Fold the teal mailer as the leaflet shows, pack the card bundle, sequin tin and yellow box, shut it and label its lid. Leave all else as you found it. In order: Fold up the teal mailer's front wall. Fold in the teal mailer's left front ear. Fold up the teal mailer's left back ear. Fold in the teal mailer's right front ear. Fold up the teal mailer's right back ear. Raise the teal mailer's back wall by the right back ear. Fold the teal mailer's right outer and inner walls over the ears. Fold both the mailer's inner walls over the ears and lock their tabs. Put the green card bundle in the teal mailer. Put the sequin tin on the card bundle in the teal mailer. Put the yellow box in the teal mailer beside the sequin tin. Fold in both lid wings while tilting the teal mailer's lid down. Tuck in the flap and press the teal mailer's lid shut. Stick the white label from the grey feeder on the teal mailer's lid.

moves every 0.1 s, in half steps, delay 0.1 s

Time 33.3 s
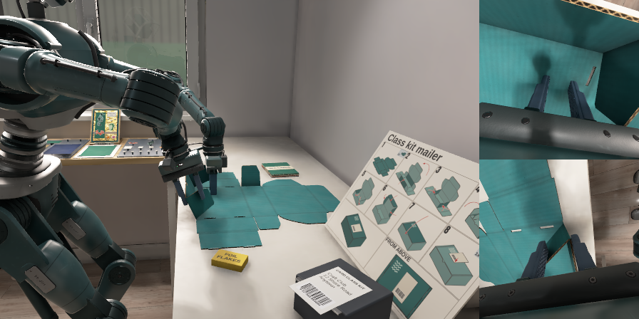C517 R471595477531595504406531487030e463517406 L481608522500600501485499599031e437526575

R496510544500500504500
R495512538500498504500
R498510524
R502506511501500502500
hold
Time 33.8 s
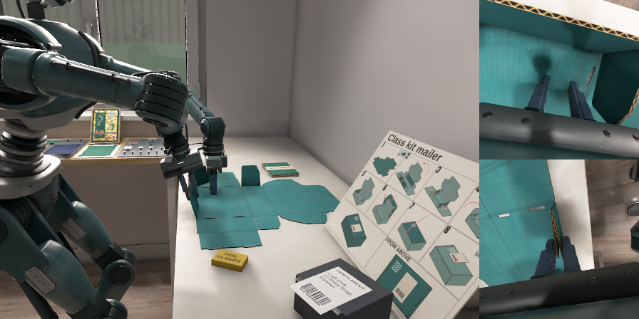C517 R469596485528596503405528487012e465519413 L481608522500600501485499599031e437526575

R505502501503500501533
hold
hold
hold
hold
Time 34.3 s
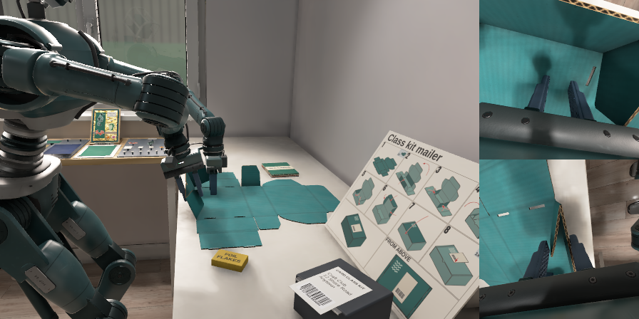C517 R469596485528596504405528487043e465519413 L481608522500600501485499599031e437526576

hold
R502500499
R503488501498500504497
R504472500497500507500
R507452500500502512500
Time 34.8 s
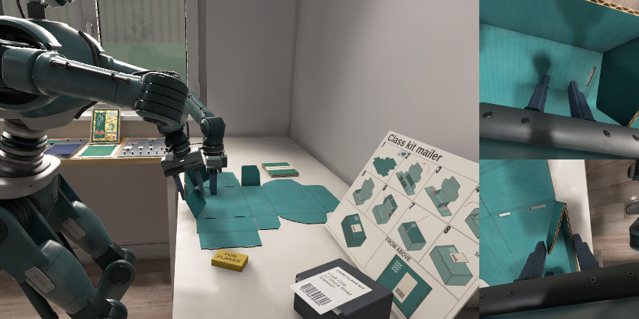C517 R469593485526597503404526487043e465517413 L481608522500600501485499599031e437526575

R515440498500506516517
R542452492502526515500
R569474482505546513500e498484485
R588494476509562511500
R595504472510570508500
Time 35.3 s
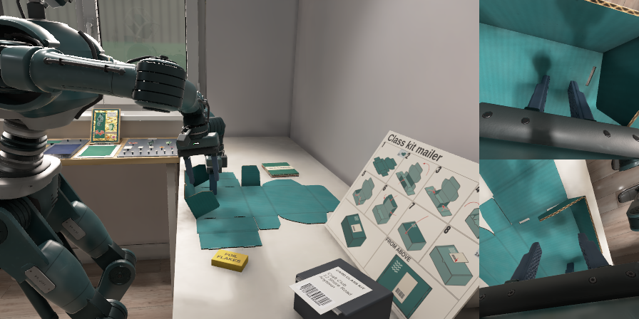C517 R482582482514599502403513519060e465512408 L481608522500600501485499599031e437526576

R590510467510572508500
R584512462508572509500
R580514459508570509500
R579520460510570508500e498514501
R575528462509568507500e499514505
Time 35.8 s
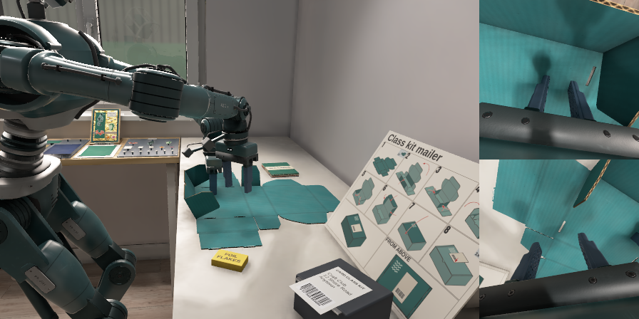C517 R507586471505600504441500581060e464516407 L481608522500600501485499599031e437526575

R571536463509566507500e501520513
R569546464509566507500e500526519
R563546465509562507500
R541530478505538504500
R515512494
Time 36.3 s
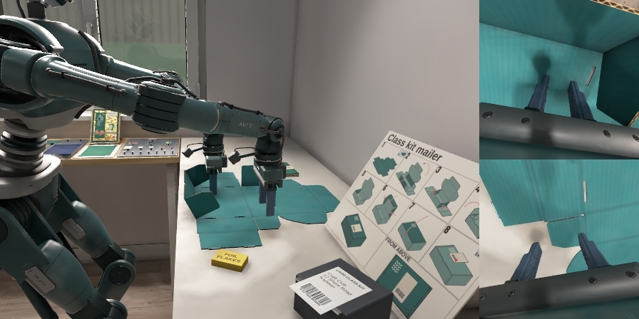C517 R521595463502600509486491599060e464522412 L481608522500600501485499599031e437526575

hold
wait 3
R503504501
hold
hold
R501532506
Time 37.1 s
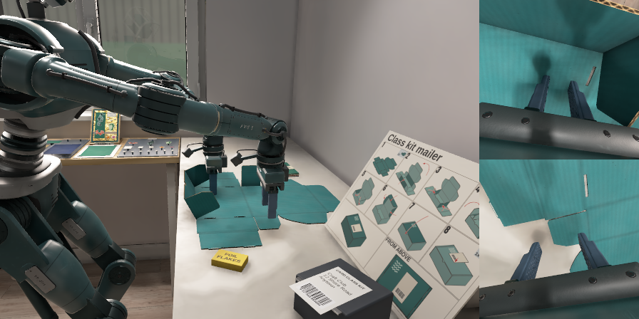C517 R522595463503600509486491599060e464522412 L481608522500600501485499599031e437526575

R503556512
R502552511
R503534505
R502526503
R502522503
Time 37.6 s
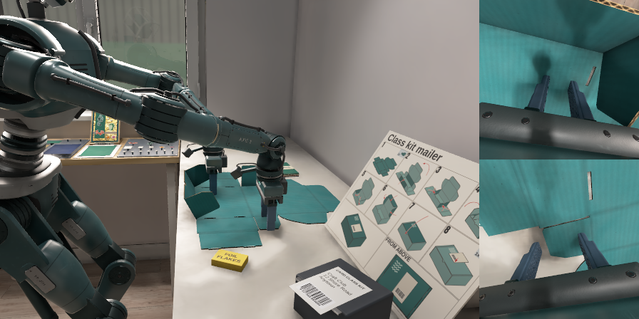C517 R521606465503600509486491599060e463528417 L481608522500600501485499599031e437526575

hold
hold
R503506512
R501500521
R501486521
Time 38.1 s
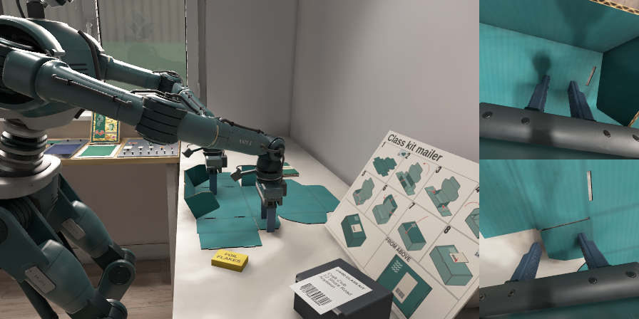C517 R521606467503600508486492599060e463529419 L481608522500600501485499599031e437526575

R502472511
R500464516
R499460522
R498456532e510472506
R498456540
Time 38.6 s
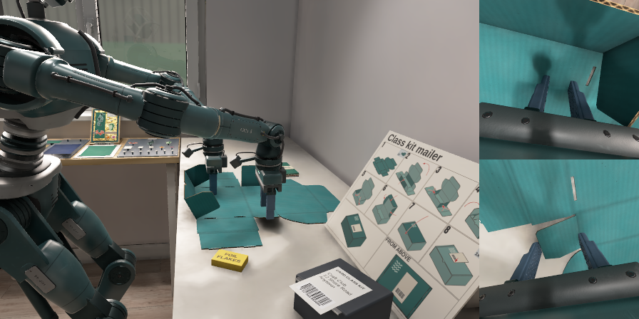C517 R521596470503600508486493599060e465523418 L481608522500600501485499599031e437526575

R496464549
R496472556503500501500
R495482561
R495492561
R496506560
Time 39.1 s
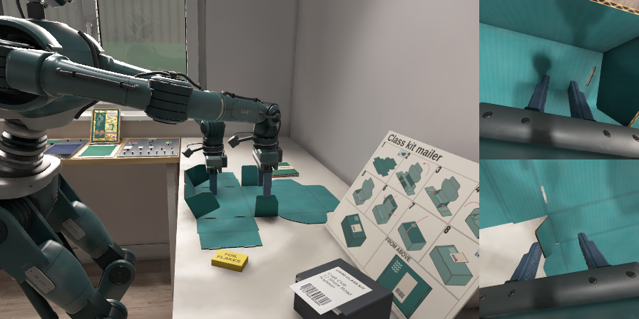C517 R519587484503600508486492599060e466520427 L481608522500600501485499599031e437526575

R495518559504500500500
R497532553513500502500
R498546543520500502500
R500560528521500504500
R499554526521500504500
